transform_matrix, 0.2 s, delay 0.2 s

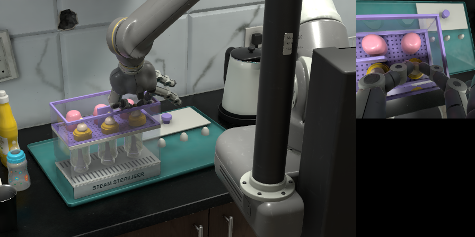R 574 247 218, 52 -13 -84, 4 -98 18, 7, tips 0 -15 176, 30 115 165, 0 15 178, -30 110 168. Base. Camera -810 524 874, 86 -25 -44, -27 -96 1
matrix: 0.851 0.043 0.524 0.574 0.129 -0.983 -0.128 0.247 0.510 0.176 -0.842 0.218; gripper: 0.007; thumb: 0.000 -0.015 0.176; index: 0.030 0.115 0.165; middle: 0.000 0.015 0.178; ring: -0.030 0.110 0.168
base: 0.000 0.000 0.000

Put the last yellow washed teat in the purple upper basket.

matrix: 0.851 0.044 0.524 0.573 0.129 -0.984 -0.127 0.246 0.510 0.175 -0.842 0.214; gripper: 0.000; thumb: 0.000 -0.012 0.175; index: 0.030 0.116 0.164; middle: 0.000 0.009 0.176
